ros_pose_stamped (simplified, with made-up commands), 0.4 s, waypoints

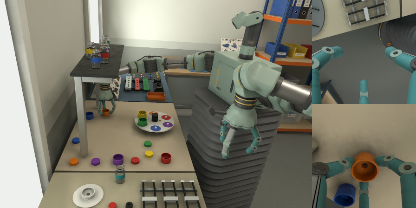R 613 -415 849, 0 0 -100, -7 100 0, 42, tips 0 -28 146, 27 15 146, -25 14 146. L 333 380 1110, -1 0 -100, 0 -100 0, 85, tips 0 50 147, 44 -25 147, -44 -25 147. Base. Camera 797 849 1539, -34 -83 -44, -94 34 7
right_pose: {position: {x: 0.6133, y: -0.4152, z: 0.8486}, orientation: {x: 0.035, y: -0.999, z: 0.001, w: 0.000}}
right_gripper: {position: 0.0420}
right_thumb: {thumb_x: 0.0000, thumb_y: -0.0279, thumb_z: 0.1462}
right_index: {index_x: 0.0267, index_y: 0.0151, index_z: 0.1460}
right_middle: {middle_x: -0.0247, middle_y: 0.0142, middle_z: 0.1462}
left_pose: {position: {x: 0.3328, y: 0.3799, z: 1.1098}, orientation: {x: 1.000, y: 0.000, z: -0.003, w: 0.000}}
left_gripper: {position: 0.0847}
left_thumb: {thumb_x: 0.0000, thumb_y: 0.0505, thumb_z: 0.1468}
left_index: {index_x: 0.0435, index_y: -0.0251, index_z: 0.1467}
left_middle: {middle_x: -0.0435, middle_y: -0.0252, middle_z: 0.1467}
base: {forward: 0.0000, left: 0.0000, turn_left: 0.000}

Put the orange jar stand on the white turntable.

right_pose: {position: {x: 0.5421, y: -0.3944, z: 0.8808}, orientation: {x: 0.058, y: -0.998, z: 0.000, w: -0.002}}
right_gripper: {position: 0.0270}
right_thumb: {thumb_x: 0.0000, thumb_y: -0.0076, thumb_z: 0.1369}
right_index: {index_x: -0.0001, index_y: 0.0002, index_z: 0.1321}
right_middle: {middle_x: 0.0013, middle_y: -0.0008, middle_z: 0.1323}
left_pose: {position: {x: 0.3324, y: 0.3797, z: 1.1101}, orientation: {x: 1.000, y: 0.000, z: -0.003, w: 0.000}}
left_gripper: {position: 0.0852}
left_thumb: {thumb_x: 0.0000, thumb_y: 0.0506, thumb_z: 0.1460}
left_index: {index_x: 0.0436, index_y: -0.0257, index_z: 0.1464}
left_middle: {middle_x: -0.0437, middle_y: -0.0256, middle_z: 0.1464}
